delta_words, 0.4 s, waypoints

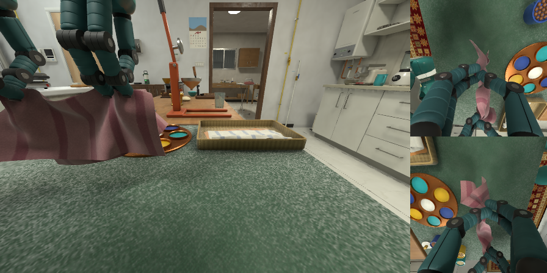R -112 5 205, -1 100 1, 1 1 -100, 0, tips 0 14 137, 12 19 145, -12 22 145. L -248 8 182, 1 100 -1, 1 1 100, 0, tips 0 5 141, 12 -5 143, -12 -4 146. Base. Head 0 22. Camera 180, 0 38 93, 100 0 0

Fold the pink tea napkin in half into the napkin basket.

R down 1 near 1 tipaway 0t500513489i500482492m500480493 L left 1 down 1 tipaway 0t500477486i500516491m500525486 B500489500 E501499
